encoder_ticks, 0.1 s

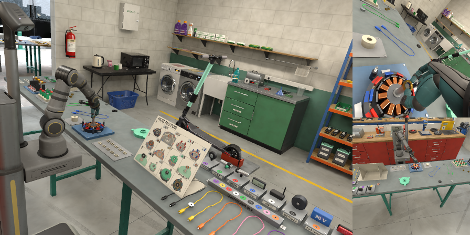R joints 8 11 37 121 16 14 -20, 427 237 106, -7 10 -99, 83 56 0, 10, tips 14 23 91, 15 53 92, 5 38 54. Torso joints 553. Base. Camera -402 -1220 773, 71 61 -34, 68 -71 15
2141,2175,2463,3429,2232,2208,1816,10,14,23,91,15,53,92,5,38,54,553,0,0,2048

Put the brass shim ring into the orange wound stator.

2133,2202,2456,3438,2223,2175,1814,0,14,26,89,16,49,90,5,37,55,553,0,0,2048
